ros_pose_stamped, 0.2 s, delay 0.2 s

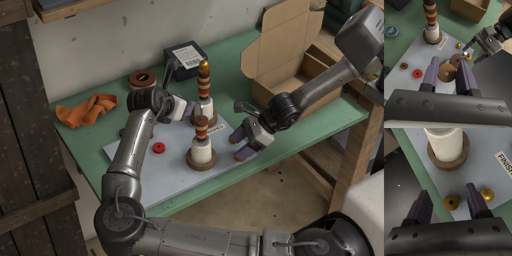R 550 40 866, 27 65 -71, 93 -38 0, 60. L 612 185 1046, 31 -72 -62, -92 -39 -1, 31. Base. Camera -318 708 1989, 62 -37 -69, -52 -85 -1
right_pose: {position: {x: 0.5497, y: 0.0397, z: 0.8655}, orientation: {x: -0.768, y: -0.515, z: -0.316, w: 0.212}}
right_gripper: {position: 0.0599}
left_pose: {position: {x: 0.6117, y: 0.1852, z: 1.0455}, orientation: {x: 0.748, y: -0.498, z: 0.367, w: 0.239}}
left_gripper: {position: 0.0310}
base: {forward: 0.0000, left: 0.0000, turn_left: 0.000}

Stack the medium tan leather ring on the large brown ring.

right_pose: {position: {x: 0.5498, y: 0.0396, z: 0.8656}, orientation: {x: -0.768, y: -0.515, z: -0.316, w: 0.212}}
left_pose: {position: {x: 0.5888, y: 0.1633, z: 1.0661}, orientation: {x: 0.759, y: -0.483, z: 0.370, w: 0.232}}
left_gripper: {position: 0.0000}
base: {forward: 0.0000, left: -0.0001, turn_left: 0.000}
